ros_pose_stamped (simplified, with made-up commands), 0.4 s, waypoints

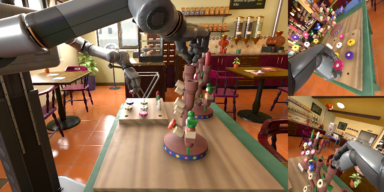R 744 97 324, 3 56 -83, 58 66 46, 0, tips 16 41 123, 24 52 124, 6 51 124, -13 41 61. L 380 383 105, 8 3 -100, -89 46 -5, 29, tips 16 -21 124, 26 -69 125, 6 -64 124, -13 -41 59. Base. Camera 824 -410 369, -41 86 -31, 91 42 -2
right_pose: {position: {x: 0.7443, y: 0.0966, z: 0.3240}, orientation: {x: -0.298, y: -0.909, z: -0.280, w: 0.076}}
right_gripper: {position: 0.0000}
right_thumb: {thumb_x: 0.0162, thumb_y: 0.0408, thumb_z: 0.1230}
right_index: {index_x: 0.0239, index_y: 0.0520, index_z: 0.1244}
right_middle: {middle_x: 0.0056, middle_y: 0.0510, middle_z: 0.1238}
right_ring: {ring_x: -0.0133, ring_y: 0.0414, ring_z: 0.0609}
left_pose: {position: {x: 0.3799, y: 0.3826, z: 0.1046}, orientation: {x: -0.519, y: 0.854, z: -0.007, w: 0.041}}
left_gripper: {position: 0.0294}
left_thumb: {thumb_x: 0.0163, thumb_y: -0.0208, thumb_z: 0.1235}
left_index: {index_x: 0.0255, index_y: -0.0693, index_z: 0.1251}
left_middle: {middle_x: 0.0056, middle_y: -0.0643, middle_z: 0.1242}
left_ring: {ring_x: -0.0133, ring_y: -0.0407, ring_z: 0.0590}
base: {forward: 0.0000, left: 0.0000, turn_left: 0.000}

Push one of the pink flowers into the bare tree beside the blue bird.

right_pose: {position: {x: 0.7446, y: 0.0965, z: 0.3239}, orientation: {x: -0.298, y: -0.909, z: -0.281, w: 0.076}}
right_thumb: {thumb_x: 0.0173, thumb_y: 0.0437, thumb_z: 0.1223}
right_index: {index_x: 0.0239, index_y: 0.0496, index_z: 0.1238}
right_middle: {middle_x: 0.0056, middle_y: 0.0502, middle_z: 0.1241}
right_ring: {ring_x: -0.0132, ring_y: 0.0412, ring_z: 0.0603}
left_pose: {position: {x: 0.4504, y: 0.3335, z: 0.1359}, orientation: {x: -0.506, y: 0.847, z: -0.040, w: 0.157}}
left_gripper: {position: 0.0149}
left_thumb: {thumb_x: 0.0203, thumb_y: -0.0488, thumb_z: 0.1155}
left_index: {index_x: 0.0245, index_y: -0.0523, index_z: 0.1201}
left_middle: {middle_x: 0.0056, middle_y: -0.0523, middle_z: 0.1192}
left_ring: {ring_x: -0.0134, ring_y: -0.0423, ring_z: 0.0562}
